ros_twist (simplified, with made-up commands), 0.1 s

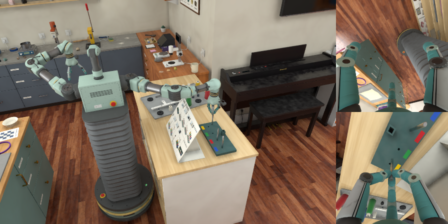R -219 -760 184, 0 0 -100, 0 100 0, 3, tips 0 -10 145, 7 4 146, -9 5 146. L 404 205 378, 0 0 -100, 0 -100 0, 142, tips 0 82 147, 71 -41 147, -71 -41 147. Base. Camera -1569 -120 1232, 80 -18 -57, -25 -97 -5

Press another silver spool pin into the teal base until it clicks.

right_twist: {linear: {x: -0.064, y: 0.014, z: -0.086}, angular: {x: 0.00, y: 0.00, z: 0.00}}
right_gripper: {position: 0.020}
right_thumb: {thumb_x: 0.000, thumb_y: 0.000, thumb_z: 0.000}
right_index: {index_x: 0.000, index_y: 0.000, index_z: 0.000}
right_middle: {middle_x: 0.000, middle_y: 0.000, middle_z: 0.000}
left_twist: {linear: {x: 0.000, y: 0.000, z: 0.000}, angular: {x: 0.00, y: 0.00, z: 0.00}}
left_gripper: {position: 0.142}
left_thumb: {thumb_x: 0.000, thumb_y: 0.000, thumb_z: 0.000}
left_index: {index_x: 0.000, index_y: 0.000, index_z: 0.000}
left_middle: {middle_x: 0.000, middle_y: 0.000, middle_z: 0.000}
cmd_vel: {linear: {x: 0.000, y: 0.000}, angular: {z: 0.00}}
